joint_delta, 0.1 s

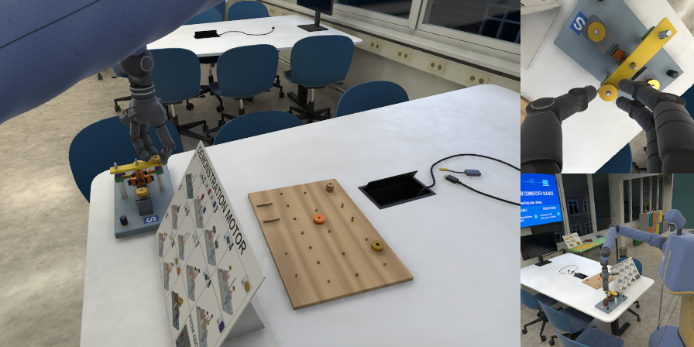R joints 111 21 -115 110 -67 12 89, 698 -24 146, 0 0 -100, 4 100 0, 31, tips 0 -28 176, 15 26 178, -15 25 178. Torso joints 619. Base. Camera 123 -710 650, 71 43 -56, 51 -86 -1

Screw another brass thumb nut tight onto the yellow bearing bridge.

R515496481504521506297501t500500500i500500500m500500500 T501 B500500500
